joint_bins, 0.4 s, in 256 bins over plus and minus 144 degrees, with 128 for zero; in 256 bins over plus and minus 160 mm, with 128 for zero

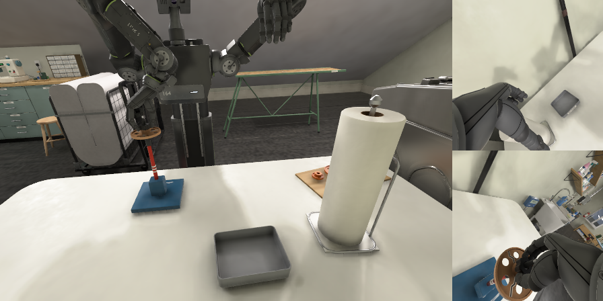R joints 141 1 -134 114 112 -74 148, 431 -74 277, 0 0 -100, 44 -90 1, 25, tips 13 20 104, 20 58 105, 5 56 105, -8 34 53, -18 33 48. L joints -14 131 37 102 111 -66 37, 495 281 498, 0 0 -100, -100 0 0, 81, tips 13 10 103, 18 -89 104, 3 -90 105, -11 -90 102, -24 -88 86. Torso joints 703. Base. Camera 1049 159 487, -89 2 -45, 5 100 -4

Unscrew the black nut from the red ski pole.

126 145 130 141 100 139 103 31 128 131 128 128 126 127 128 127 127 128 128 126 128 128 126 128 128 128 128 128 128 128 255 128 128 128 128 128 128 128 128 128 128 128 128 128 128 128 128 128 128 128
